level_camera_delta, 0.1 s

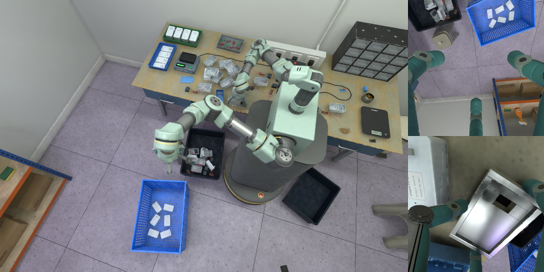R 211 1241 847, 6 98 21, -23 22 -95, 91, tips 0 -20 146, 61 35 147, -61 35 147. L -173 870 288, -13 99 4, 10 6 -99, 88, tips 0 52 147, 45 -26 147, -45 -26 147. Base. Camera 1275, -2 91 41, 100 2 0

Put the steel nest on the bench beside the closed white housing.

R500502500499500500485t500528484i442472489m557473489 L500500499500500500501t500500500i500500500m500500500 B500500500
